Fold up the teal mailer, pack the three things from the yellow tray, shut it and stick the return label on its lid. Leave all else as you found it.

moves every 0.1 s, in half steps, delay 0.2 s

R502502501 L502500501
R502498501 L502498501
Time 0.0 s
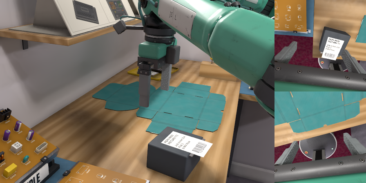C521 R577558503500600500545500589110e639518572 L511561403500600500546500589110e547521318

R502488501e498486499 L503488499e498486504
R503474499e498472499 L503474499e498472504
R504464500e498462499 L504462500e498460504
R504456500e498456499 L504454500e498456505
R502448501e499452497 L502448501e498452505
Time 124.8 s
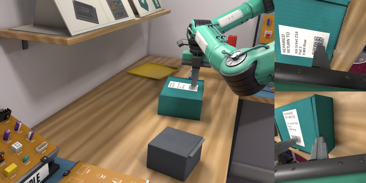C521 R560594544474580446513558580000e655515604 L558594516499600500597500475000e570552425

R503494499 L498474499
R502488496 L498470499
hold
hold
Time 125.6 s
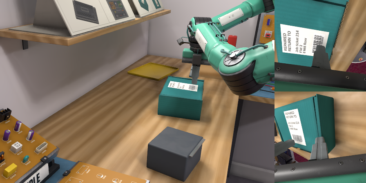C521 R560592544474581447513557581000e655514604 L558590516500600500597500475000e569551425

L503500497
hold
hold
hold
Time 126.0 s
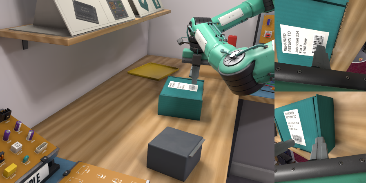C521 R560593544474581447513557581000e655514604 L558590517500600500597500475000e569551425

R510478502 L502464496500500500540e480470500
R520452509500500500540 L504428491501500498540e455434493
R539434526500500500540 L507412475500500500540e443418476
R554430540500500500540 L515424454500500500535e445426462
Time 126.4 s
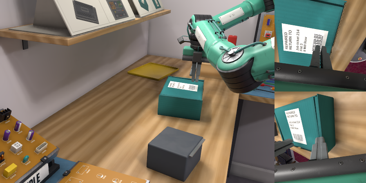C521 R561590545474581447513557581000e656514605 L558585516500600500597500475014e568550425

R563426549500500500537 L520438437e451440444
R561430545 L525450426e455444435
R538456528 L526456419e457440430
L524462423e466444436
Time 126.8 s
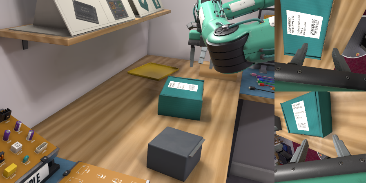C521 R573574553474581448513557581060e671506607 L562570507500600500597501475060e556535417

R501502498 L514478449e481466460
L506494478
L504502495
hold
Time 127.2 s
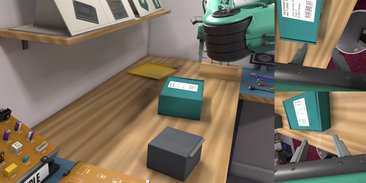C521 R575571556474581447513557581060e677504607 L565564494500600500597500475060e549525404

hold
hold
hold
R502502496 L502502496
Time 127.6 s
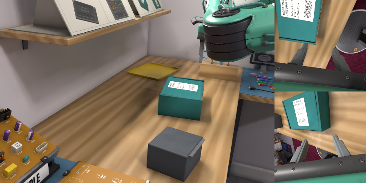C521 R576571556474581447513557581060e678504606 L566564494500600500597500475060e549525404

hold
L502500496
hold
hold
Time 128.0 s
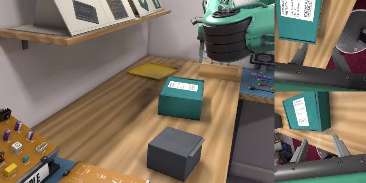C521 R576571556474581447513557581060e677504607 L566564494500600500597500475060e549525404

R501500498
hold
hold
hold
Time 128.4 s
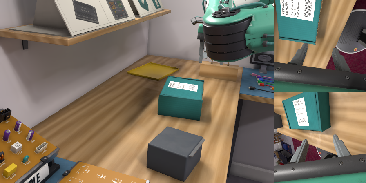C521 R576571556474581447513557581060e677504607 L566563494500600500597500475060e549525404

done
